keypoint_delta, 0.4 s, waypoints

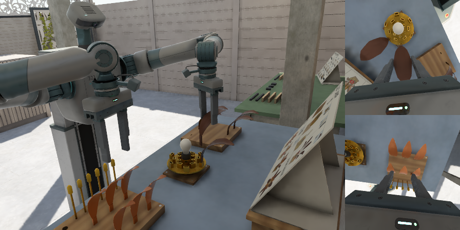R -174 332 636, 0 100 0, -55 0 -84, 62. L 123 371 952, 3 100 2, -46 -1 89, 61. Base. Camera 578, -2 34 94, 100 5 0

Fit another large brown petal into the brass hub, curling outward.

R500500501 L499511499504500490495500508 B500500500
